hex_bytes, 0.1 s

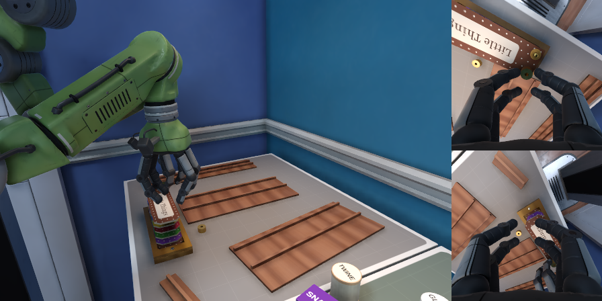R -121 246 497, 0 100 0, -99 0 15, 28, tips 18 -22 147, 18 22 147, -18 22 146, -18 -22 147. L -169 294 665, 0 100 0, -73 0 69, 22, tips 19 19 147, 18 -18 147, -18 -15 145, -18 15 145. Base. Camera 386, -2 31 95, 100 5 0

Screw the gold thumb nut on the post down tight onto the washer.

800800800800800800C77800800800800800800800800800800800800800800800800800800D3A800800800800800800800800800800800800800800800
